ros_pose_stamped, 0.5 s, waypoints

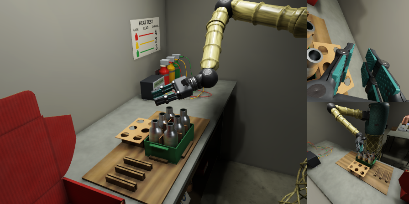R 785 -186 217, 94 18 -28, 31 -77 56, 26. Camera 736 672 555, 7 -92 -39, -100 -5 -6
pose: {position: {x: 0.7855, y: -0.1864, z: 0.2170}, orientation: {x: 0.736, y: 0.313, z: 0.586, w: 0.128}}
gripper: {position: 0.0264}

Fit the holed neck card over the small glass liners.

pose: {position: {x: 0.7979, y: -0.2303, z: 0.2065}, orientation: {x: 0.607, y: 0.413, z: 0.653, w: 0.189}}
gripper: {position: 0.0263}
